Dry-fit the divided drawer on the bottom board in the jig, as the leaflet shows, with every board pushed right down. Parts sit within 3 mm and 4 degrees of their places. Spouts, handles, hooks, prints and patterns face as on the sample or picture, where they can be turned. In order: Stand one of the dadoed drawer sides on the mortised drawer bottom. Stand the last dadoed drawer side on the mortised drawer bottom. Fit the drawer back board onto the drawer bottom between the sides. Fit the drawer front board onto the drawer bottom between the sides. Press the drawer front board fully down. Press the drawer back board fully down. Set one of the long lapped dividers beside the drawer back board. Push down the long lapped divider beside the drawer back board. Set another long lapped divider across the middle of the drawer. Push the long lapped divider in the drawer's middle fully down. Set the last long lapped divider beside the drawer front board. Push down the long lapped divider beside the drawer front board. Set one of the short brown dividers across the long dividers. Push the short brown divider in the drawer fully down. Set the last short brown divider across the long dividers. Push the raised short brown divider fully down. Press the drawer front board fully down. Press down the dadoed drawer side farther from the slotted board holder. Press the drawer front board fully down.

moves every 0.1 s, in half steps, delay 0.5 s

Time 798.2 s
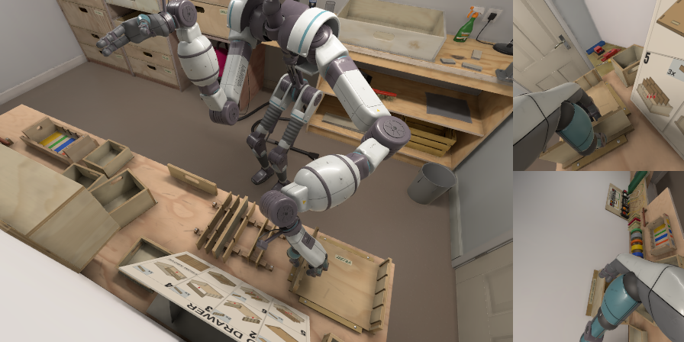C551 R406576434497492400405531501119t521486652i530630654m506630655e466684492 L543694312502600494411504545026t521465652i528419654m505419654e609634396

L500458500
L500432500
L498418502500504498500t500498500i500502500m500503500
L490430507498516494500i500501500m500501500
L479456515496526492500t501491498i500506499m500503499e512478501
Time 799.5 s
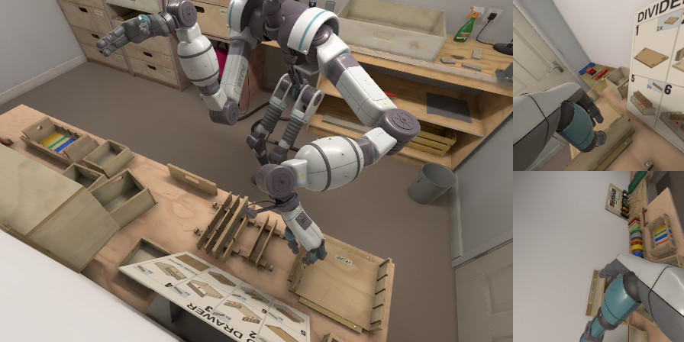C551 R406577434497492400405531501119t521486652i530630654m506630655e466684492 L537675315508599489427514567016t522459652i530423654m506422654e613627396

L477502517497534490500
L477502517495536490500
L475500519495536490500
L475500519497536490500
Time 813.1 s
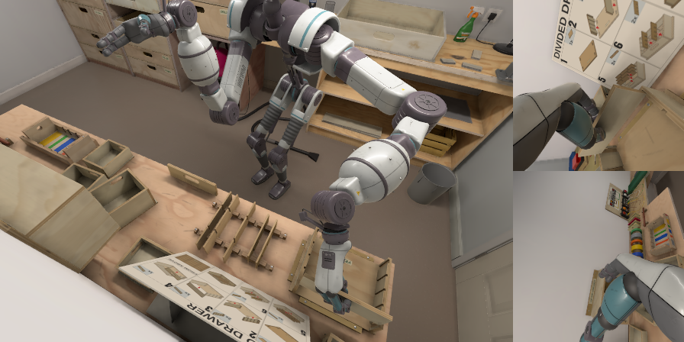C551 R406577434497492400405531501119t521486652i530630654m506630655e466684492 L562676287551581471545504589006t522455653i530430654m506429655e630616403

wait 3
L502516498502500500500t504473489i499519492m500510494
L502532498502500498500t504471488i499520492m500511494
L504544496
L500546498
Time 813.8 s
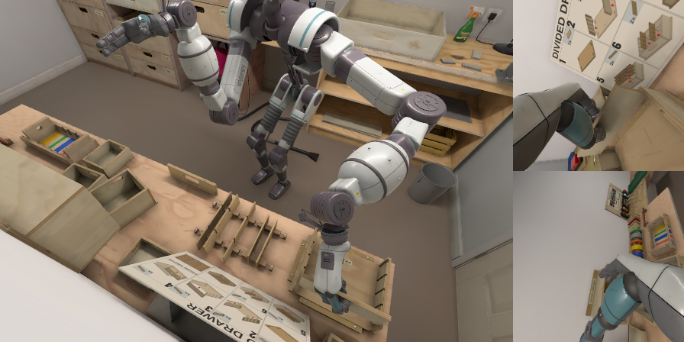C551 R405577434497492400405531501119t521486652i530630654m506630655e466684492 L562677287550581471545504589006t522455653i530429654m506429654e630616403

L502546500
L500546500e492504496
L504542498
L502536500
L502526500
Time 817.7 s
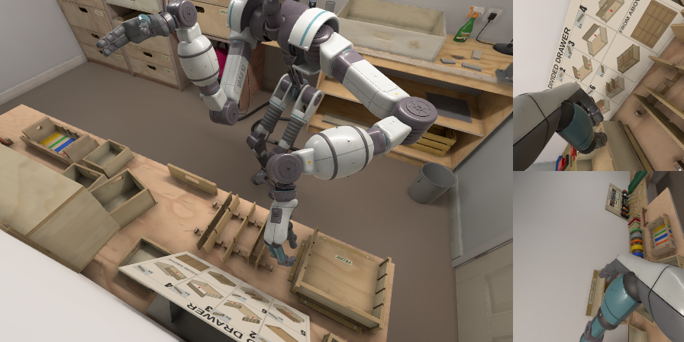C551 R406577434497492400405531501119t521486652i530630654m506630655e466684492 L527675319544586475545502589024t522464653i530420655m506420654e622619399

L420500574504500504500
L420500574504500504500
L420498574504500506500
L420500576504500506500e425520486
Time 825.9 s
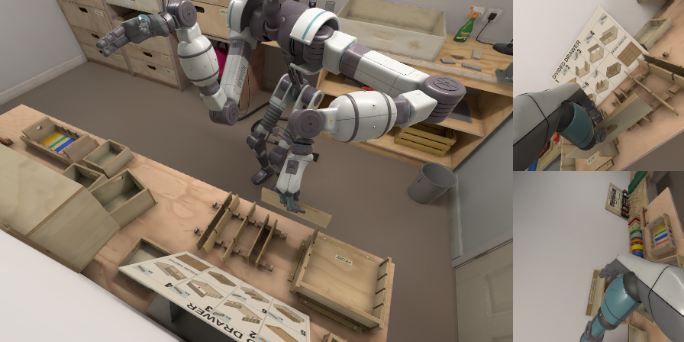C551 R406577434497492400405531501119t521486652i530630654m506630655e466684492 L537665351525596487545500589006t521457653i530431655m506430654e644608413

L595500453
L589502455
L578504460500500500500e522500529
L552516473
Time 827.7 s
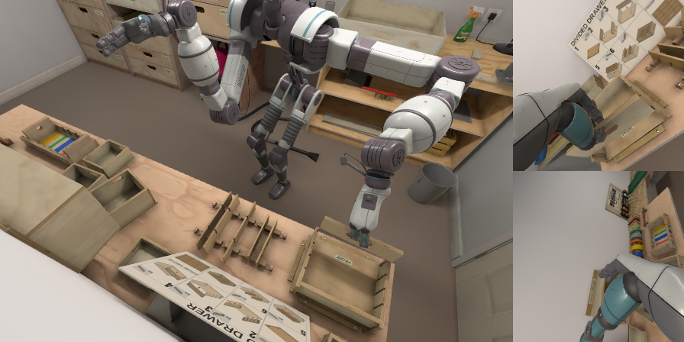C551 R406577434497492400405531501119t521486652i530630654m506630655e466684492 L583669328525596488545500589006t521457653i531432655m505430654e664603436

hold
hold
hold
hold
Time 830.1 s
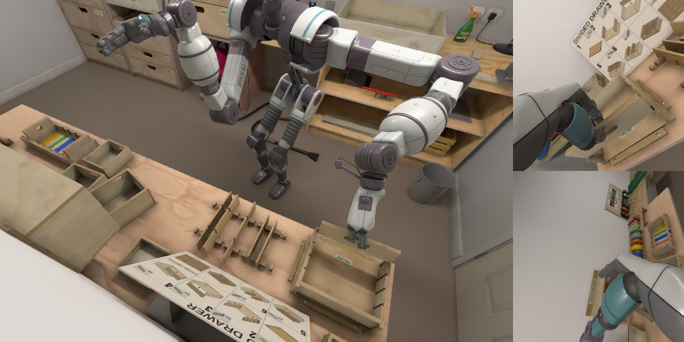C551 R405576435497492400405531501119t521486652i530630654m506630655e466684492 L583673328524596483540506591006t521457653i531432655m505430654e665602436

L504512498
hold
hold
L500508500
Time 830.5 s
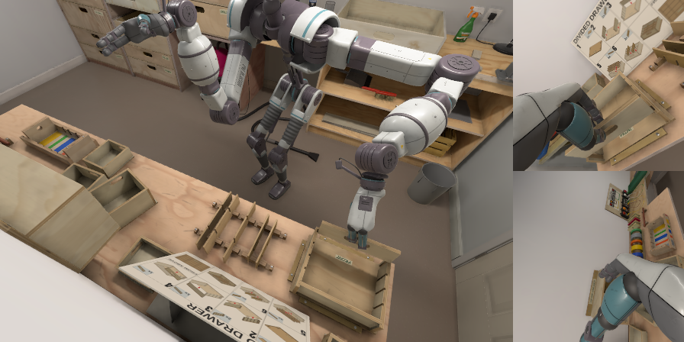C551 R405577435497492400405531501119t521486652i530630654m506630655e466684492 L583674328524596484540505591006t521458653i531432654m505430654e665602436

L498502500
L498502498502502502500
L498504498
L500504500500500502500
hold
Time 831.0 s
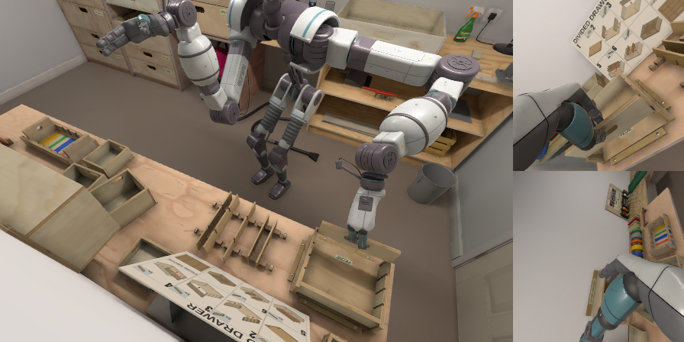C551 R405577435497492400405531501119t521486652i530630654m506630655e466684492 L583674328524596484540505591006t521458653i531432654m505430654e665602436

L500504502
L500504502500498502500
L500504500
L500506498502500502500
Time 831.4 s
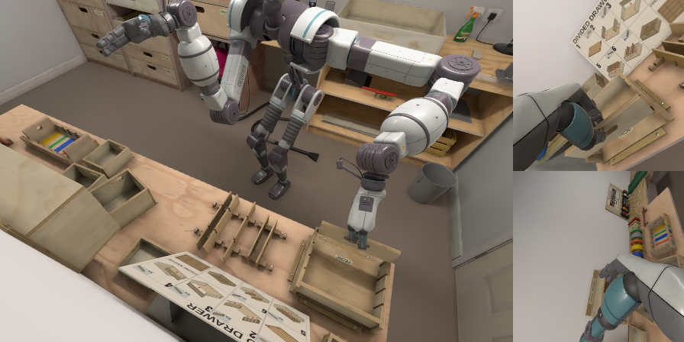C551 R406577434497492400405531501119t521486652i530630654m506630655e466684492 L583673328523596485541505591006t521458653i531432654m505430654e665602436

L502510496502502502500
L506514496502502504500
hold
hold
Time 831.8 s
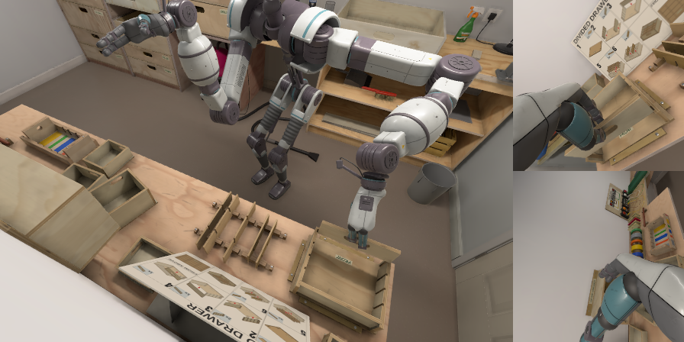C551 R406577434497492400405531501119t521486652i530630654m506630655e466684492 L583673328523596484540506591006t521458653i531432654m505430654e665602436

L504514496
hold
hold
hold
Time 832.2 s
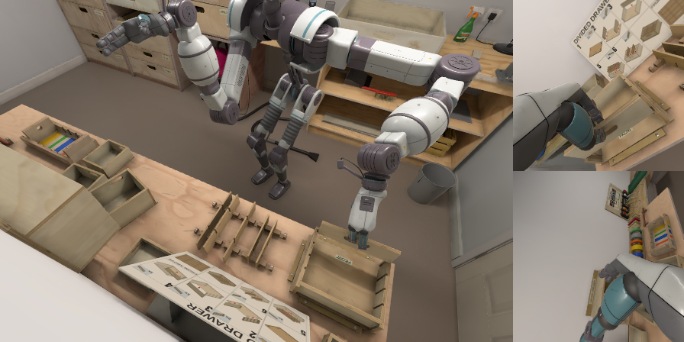C551 R405576435497492400405531501119t521486652i530630654m506630655e466684492 L583674328521597485541506591006t521458653i531432654m505431654e665602437

Lt506479493i498518493m501505499
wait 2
L500508498
L498504500502500502500
L498504498
L498504498502502502500
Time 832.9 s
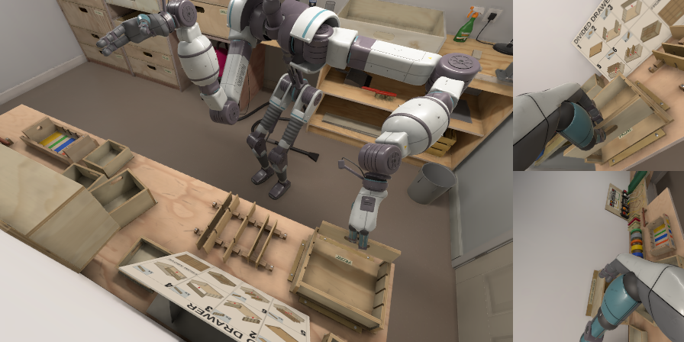C551 R405576435497492400405531501119t521486652i530630654m506630655e466684492 L583674328521597485541506591006t521458653i529432655m506430654e665602437

hold
L500504500
L500506502500498500500
L500506502500496500500
L500504500502498502500
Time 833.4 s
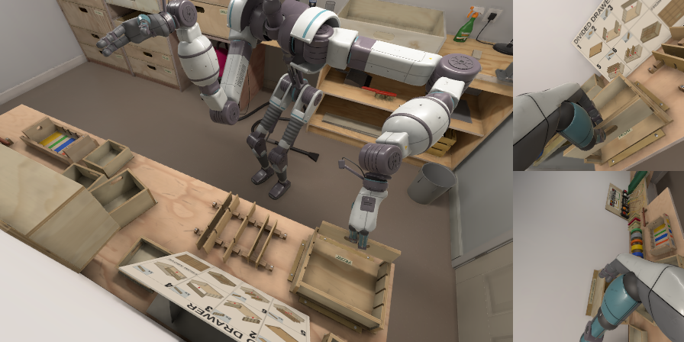C551 R406577434497492400405531501119t521486652i530630654m506630655e466684492 L582673328520597485541505591006t521458653i528432655m506430654e665602437

L500506498
L504510496502502502500
L506514496502500504500
L508516496
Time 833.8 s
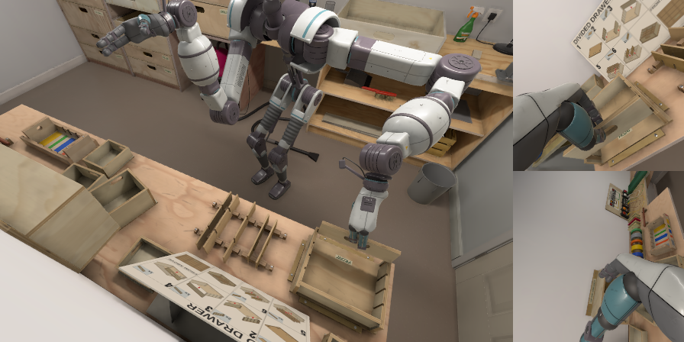C551 R406576434497492400405531501119t521486652i530630654m506630655e466684492 L582673328520597485541505591006t521458653i528432655m506431654e665602437

hold
hold
hold
hold
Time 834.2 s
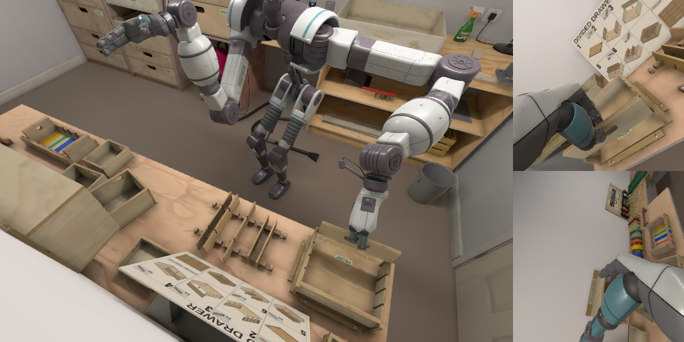C551 R405576435497492400405531501119t521486652i530630654m506630655e466684492 L582673328519597486541505591006t521458653i528432655m506431654e665602437

hold
hold
L500510498500500502500e502508502
L496504500
L498504500502502502500
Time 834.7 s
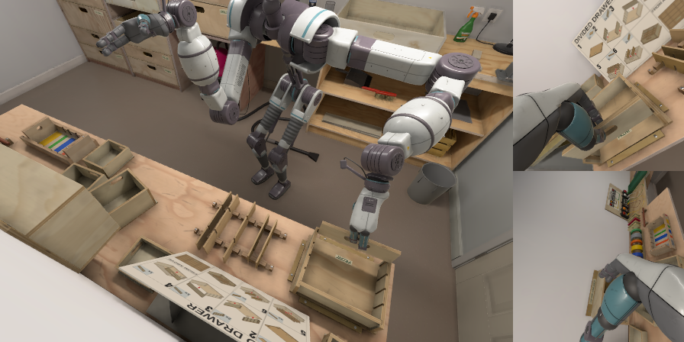C551 R405577435497492400405531501119t521486652i530630654m506630655e466684492 L583674328518597486541505591006t521458653i528432655m506431654e665602437

hold
L498506500500500502500
L498506500500498502500
L500506502
hold
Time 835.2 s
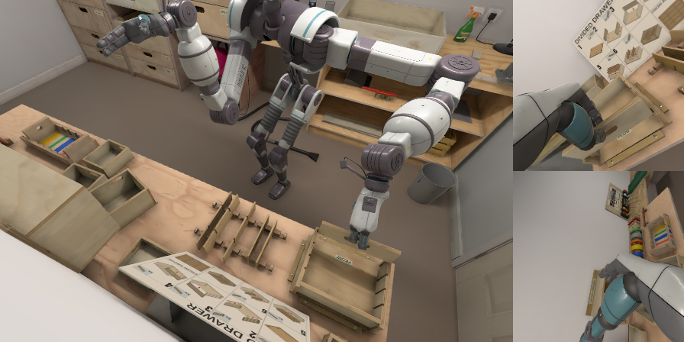C551 R406576434497492400405531501119t521486652i530630654m506630655e466684492 L582673328517597486541506591006t521458653i528432655m506430654e666603437

hold
L498506498502500502500
L502510496502500504500
L506516494502500504500
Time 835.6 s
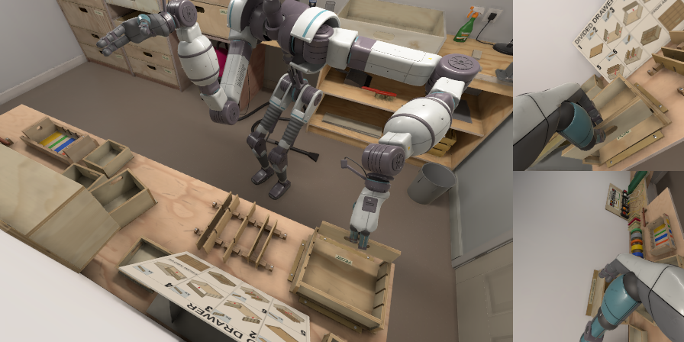C551 R406576435497492400405531501119t521486652i530630654m506630655e466684492 L582673328517598486541506591006t521458653i528432655m506431654e666603438

hold
L506516496
hold
hold
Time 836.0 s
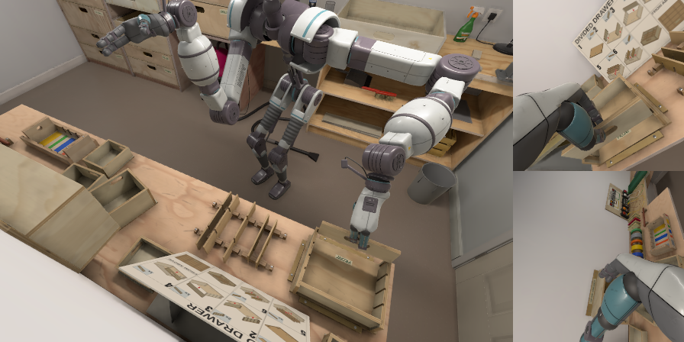C551 R406576435497492400405531501119t521486652i530630654m506630655e466684492 L582673328516598487541506591006t521458653i528432655m506431654e666603438

hold
hold
hold
L500510500500500502500
L496504502
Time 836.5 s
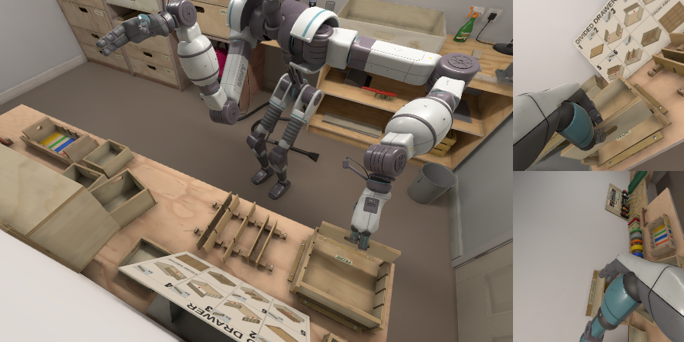C551 R405577435497492400405531501119t521486652i530630654m506630655e466684492 L583674328515598487541506591006t521458653i528432655m506431654e666602438

L496504500500502502500
hold
L498504500502500502500t506479493i501519491m500504498
hold
L498504500500498502500
L498504502
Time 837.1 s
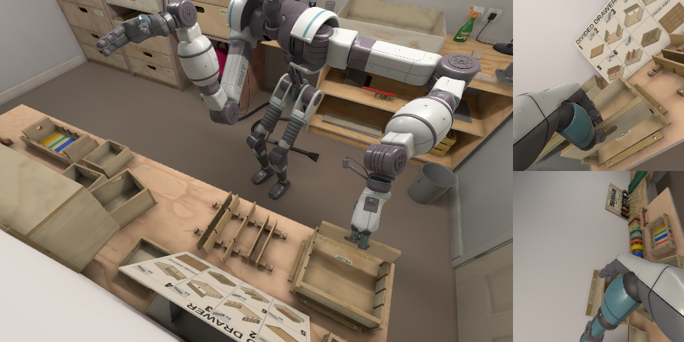C551 R406576434497492400405531501119t521486652i530630654m506630655e466684492 L583673328514598487541506591006t521458653i528432655m506431654e666602438

hold
L498506500
L502510498502502504500
L506514496504502506500
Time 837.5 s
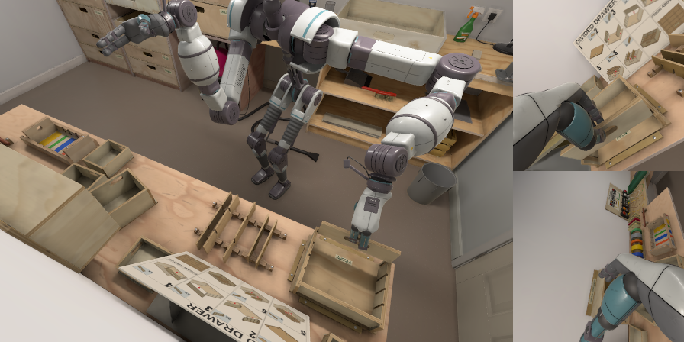C551 R406576434497492400405531501119t521486652i530630654m506630655e466684492 L583674328514598487541506591006t521458653i530432655m506431654e666602438

hold
L504514496
hold
hold
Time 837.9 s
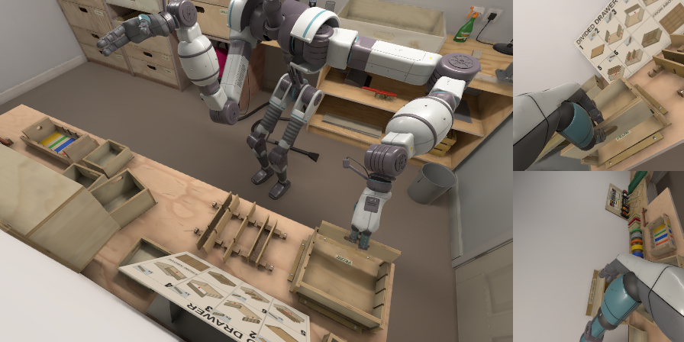C551 R406576435497492400405531501119t521486652i530630654m506630655e466684492 L583674328514598486541507591006t521458653i531432654m506430654e666602439

hold
hold
hold
L502504498
L502494498i498518492m500503499
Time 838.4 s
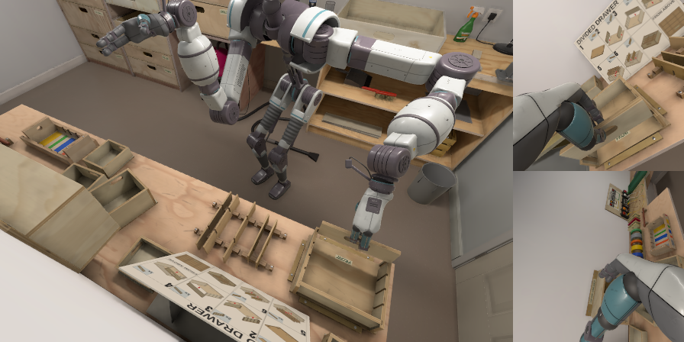C551 R405576435497492400405531501119t521486652i530630654m506630655e466684492 L583674328511599488541507591006t522458653i531432654m506431654e667602439

L502486500500500502500
L500482502502500506500
hold
L502492502
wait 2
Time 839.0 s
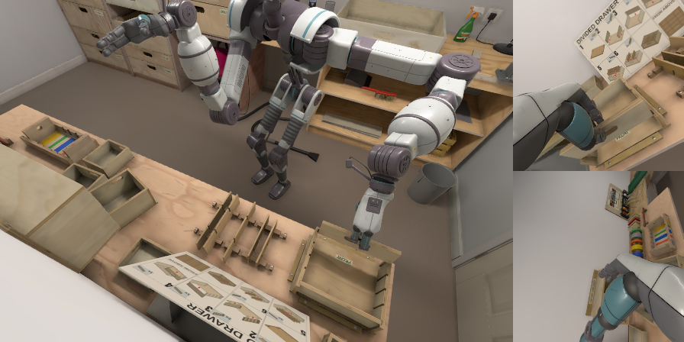C551 R406577434497492400405531501119t521486652i530630654m506630655e466684492 L583673328512599488541506591006t521458653i529432654m506430654e667602439

hold
L500496500
hold
hold
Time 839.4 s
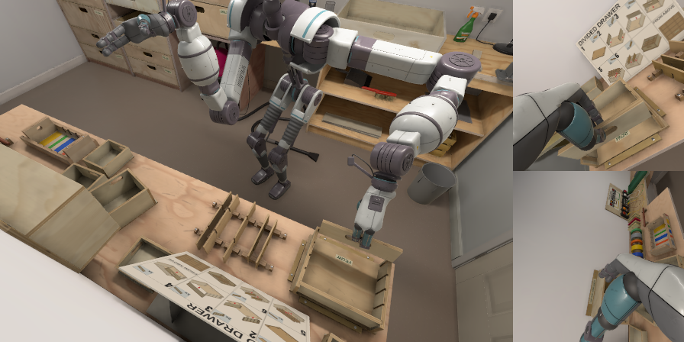C551 R406577434497492400405531501119t521486652i530630654m506630655e466684492 L583671328510599489541506591006t521458653i528432654m506430654e667602440

hold
L502506500502500502500
L502514498504500502500
L502518498
L500516500504500502500
L504510498
L506508496e498508498
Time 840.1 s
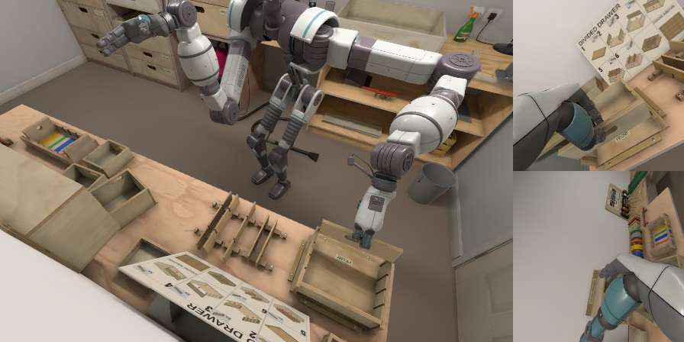C551 R406577434497492400405531501119t521486652i530630654m506630655e466684492 L583671328510599489541506591006t521458653i528432654m506430654e667602440

L508506494
L510504495
L510504497t505479493i501519492m500503500
hold
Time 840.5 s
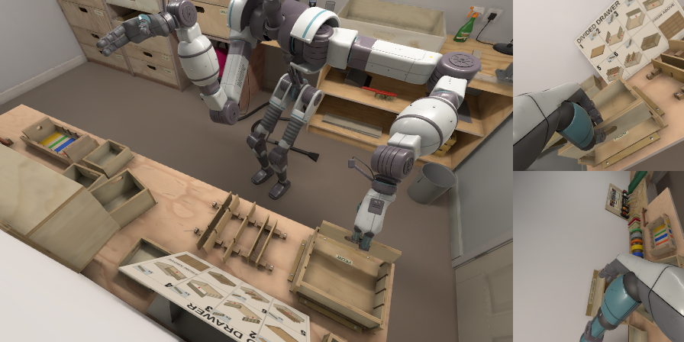C551 R406576435497492400405531501119t521486652i530630654m506630655e466684492 L583674328509599491541505591006t521458653i528432654m506430654e667602439

hold
hold
Lt503479493i498518492
hold
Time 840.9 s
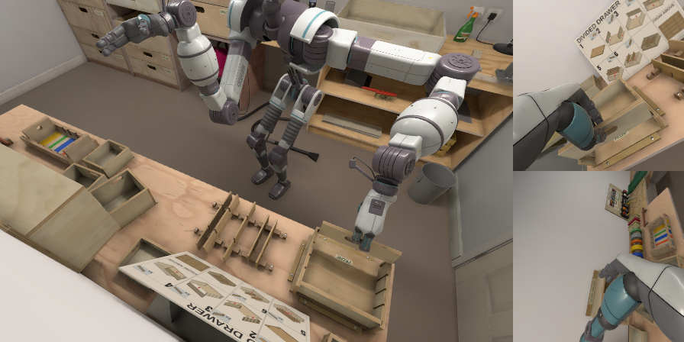C551 R405577435497492400405531501119t521486652i530630654m506630655e466684492 L584673327509599491542505591006t521458653i528432654m506430654e667602439

hold
L502490498502500504500
L502480498504498508500
L496482504504498508500
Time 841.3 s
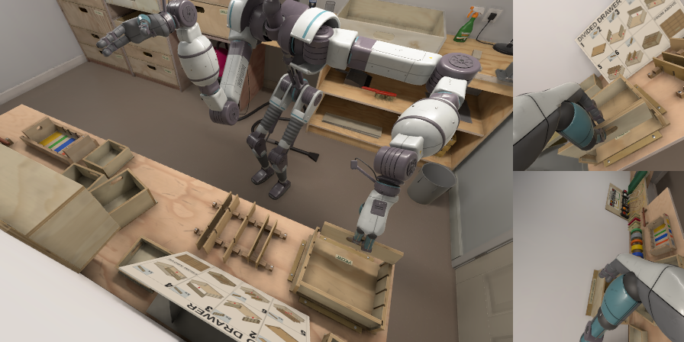C551 R406577434497492400405531501119t521486652i530630654m506630655e466684492 L585674327509599491541505591006t522458653i531432655m505430655e667602439

L490492507
L490498503
hold
Lt505480494m500506497
hold
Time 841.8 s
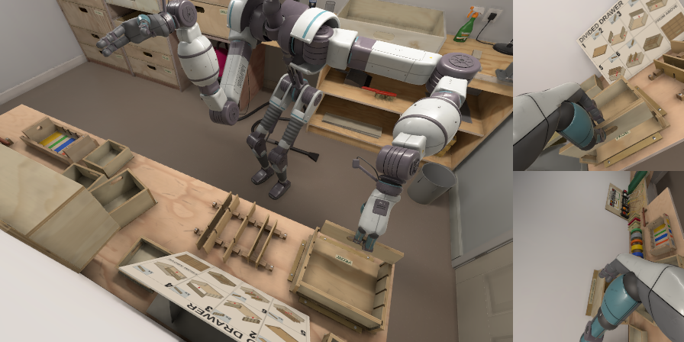C551 R406577434497492400405531501119t521486652i530630654m506630655e466684492 L585672327507599492541505591006t522458653i531432655m505430655e667602440

hold
hold
hold
L498498502500498496500
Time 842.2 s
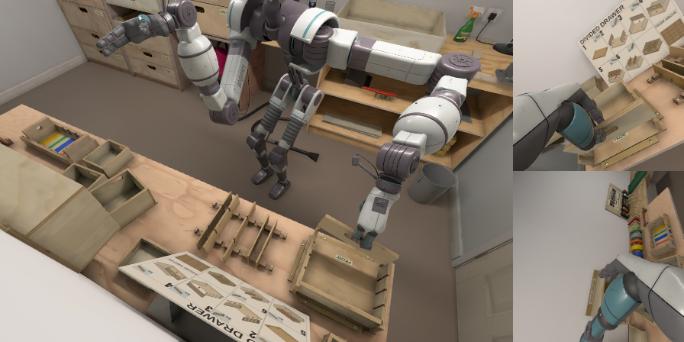C551 R405577434497492400405531501119t521486652i530630654m506630655e466684492 L583671328505600493540504591007t521458653i531433654m505429656e667602440

L496496502498498494500
L494494502496498492500
L496494502497496490500
L498496502497496490500
L500500500496496492500
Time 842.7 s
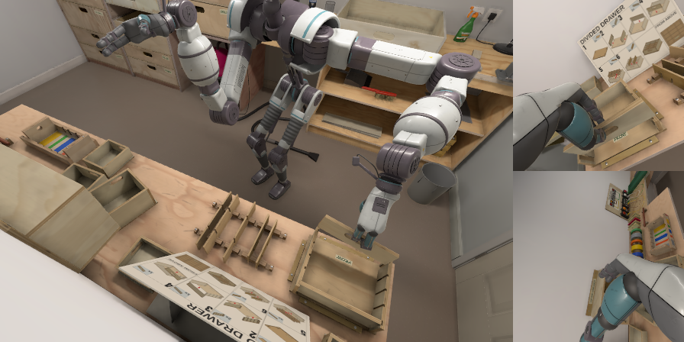C551 R406577434497492400405531501119t521486652i530630654m506630655e466684492 L583671328505600493540505591007t521458653i531433654m505429655e667602440

L500504500496496492500
L500506500496496494500
hold
L500500500498498498500
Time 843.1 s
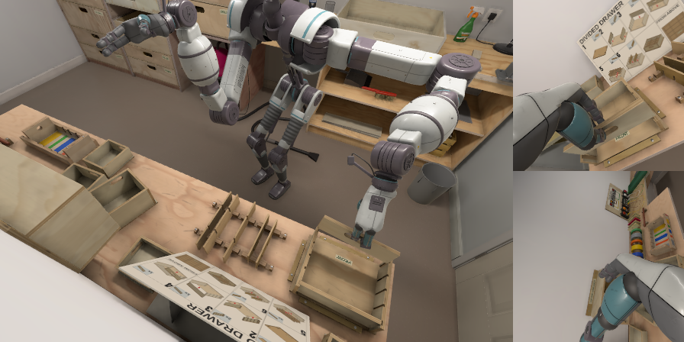C551 R406577434497492400405531501119t521486652i530630654m506630655e466684492 L583670328511599491538504592007t522458653i531433654m505429655e666602439

hold
L500500500
hold
hold
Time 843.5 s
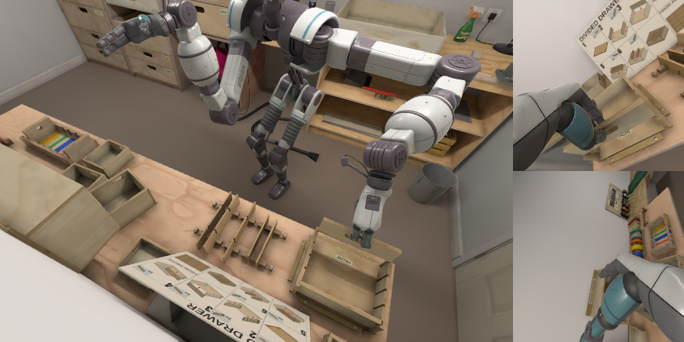C551 R406577434497492400405531501119t521486652i530630654m506630655e466684492 L583671328517598489536504593007t522458653i531433654m505429655e666602437

hold
L500506500502502500500
L502512500504502500500
L502516500
L500516500
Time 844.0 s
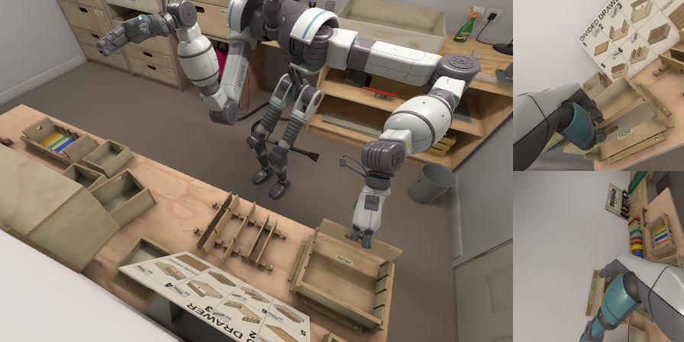C551 R406577434497492400405531501119t521486652i530630654m506630655e466684492 L583671328517598489535505594007t522458653i531433654m505429655e665602437

L500516500
L502518500
hold
hold
hold
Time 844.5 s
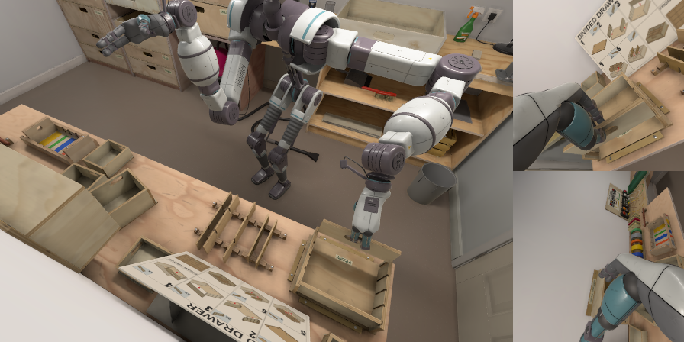C551 R406577434497492400405531501119t521486652i530630654m506630655e466684492 L583673328517598490536503593007t522458653i531433654m505429655e665602437

L502510500
hold
hold
hold
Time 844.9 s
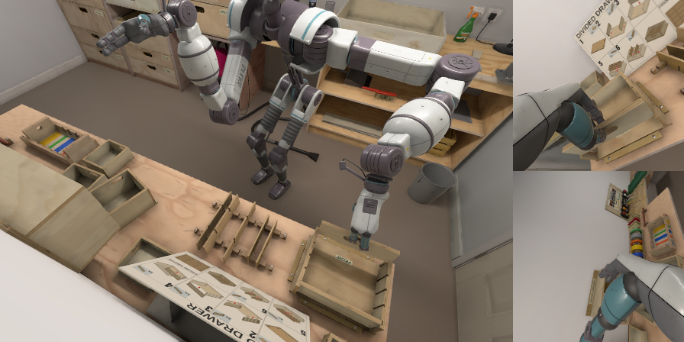C551 R405576435497492400405531501119t521486652i530630654m506630655e466684492 L583674328517598490536503593006t522458653i531433654m505429655e665602436

L502524500502500502500t506473490i497521490m501508496
L502540500504500504500t506471489i497523490m501509496e498506498
L502550498i500523489e496510494
L504554498
L500554500
L504554500
